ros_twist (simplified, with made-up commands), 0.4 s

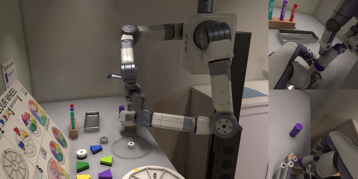R 408 4 146, 0 0 -100, -14 -99 0, 11, tips 15 28 124, 15 63 126, 6 45 63, -10 42 57, -22 42 52. L 408 10 76, -13 -89 -44, -99 15 0, 23, tips 15 -28 124, 24 -65 125, 7 -66 125, -10 -43 56, -22 -41 51. Camera 386 1118 568, 0 -95 -30, -100 0 0

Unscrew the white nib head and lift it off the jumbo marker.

right_twist: {linear: {x: 0.001, y: 0.001, z: -0.001}, angular: {x: 0.00, y: -0.02, z: -0.02}}
right_gripper: {position: 0.000}
right_thumb: {thumb_x: 0.003, thumb_y: -0.013, thumb_z: 0.003}
right_index: {index_x: -0.003, index_y: 0.013, index_z: 0.003}
right_middle: {middle_x: 0.000, middle_y: 0.000, middle_z: 0.000}
right_ring: {ring_x: 0.000, ring_y: 0.000, ring_z: 0.000}
right_little: {little_x: 0.000, little_y: 0.000, little_z: 0.000}
left_twist: {linear: {x: 0.000, y: 0.000, z: 0.000}, angular: {x: 0.00, y: 0.00, z: 0.00}}
left_gripper: {position: 0.008}
left_thumb: {thumb_x: 0.000, thumb_y: 0.000, thumb_z: 0.000}
left_index: {index_x: 0.000, index_y: 0.000, index_z: 0.000}
left_middle: {middle_x: 0.000, middle_y: 0.000, middle_z: 0.000}
left_ring: {ring_x: 0.000, ring_y: 0.000, ring_z: 0.000}
left_little: {little_x: 0.000, little_y: 0.000, little_z: 0.000}
